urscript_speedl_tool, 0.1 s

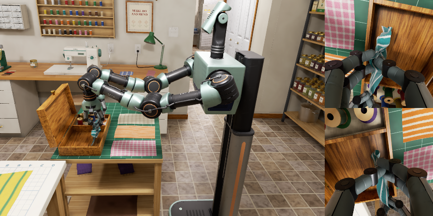R -325 591 1241, 5 99 -12, 100 -6 -7, 0, tips 0 2 143, 12 5 145, -12 13 146. L -319 594 1139, 4 99 11, -98 6 -17, 0, tips 0 2 144, 12 -13 145, -12 -10 146. Base. Camera 1582, 1 40 92, 100 -3 0

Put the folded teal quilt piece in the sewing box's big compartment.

speedl(in_tool([0.004, 0.000, 0.013, 0.00, 0.00, 0.00]), a=5) # right
rq_move(255) # right
set_thumb([0.000, 0.000, 0.000]) # right
set_index([0.000, 0.000, 0.000]) # right
set_middle([0.000, 0.000, 0.000]) # right
speedl(in_tool([0.000, -0.001, 0.020, 0.05, 0.01, -0.01]), a=5) # left
rq_move(255) # left
set_thumb([0.000, 0.000, 0.000]) # left
set_index([0.000, 0.000, 0.000]) # left
set_middle([0.000, 0.000, 0.000]) # left
set_base([0.000, 0.000, 0.00])
